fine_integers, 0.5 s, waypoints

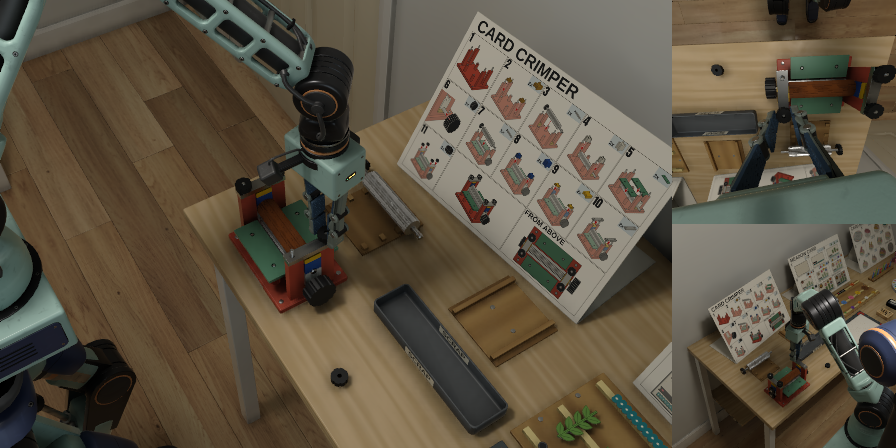R 475 -134 145, 1 1 -100, -19 98 0, 24. Base. Camera 63 -766 1104, 35 51 -78, 83 -56 1
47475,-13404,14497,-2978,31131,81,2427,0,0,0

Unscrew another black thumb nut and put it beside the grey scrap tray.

47382,-13337,14594,-6386,30628,29,26,6,-13,3
